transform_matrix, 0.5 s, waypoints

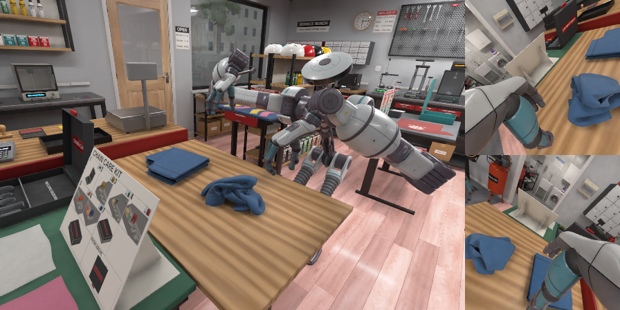R 646 -251 323, 0 0 -100, 100 0 0, 119, tips 21 -14 152, 30 130 154, 6 130 155. L 778 181 223, -1 0 -100, -90 43 1, 60, tips 22 -17 153, 30 -97 155, 6 -97 154. Base. Camera 1432 557 572, -67 -63 -39, -69 72 5
right matrix: 0.000 1.000 0.001 0.646 1.000 0.000 -0.001 -0.251 -0.001 0.001 -1.000 0.323; gripper: 0.119; thumb: 0.021 -0.014 0.152; index: 0.030 0.130 0.154; middle: 0.006 0.130 0.155
left matrix: -0.430 -0.903 -0.008 0.778 -0.903 0.430 0.001 0.181 0.002 0.008 -1.000 0.223; gripper: 0.060; thumb: 0.022 -0.017 0.153; index: 0.030 -0.097 0.155; middle: 0.006 -0.097 0.154
base: 0.000 0.000 0.000

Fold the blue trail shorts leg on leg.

right matrix: 0.000 1.000 0.000 0.646 1.000 0.000 0.000 -0.251 0.000 0.000 -1.000 0.323
left matrix: -0.745 -0.667 -0.001 0.855 -0.667 0.745 -0.002 0.103 0.002 -0.001 -1.000 0.087; gripper: 0.056; thumb: 0.022 -0.020 0.153; index: 0.030 -0.096 0.154; middle: 0.006 -0.096 0.154
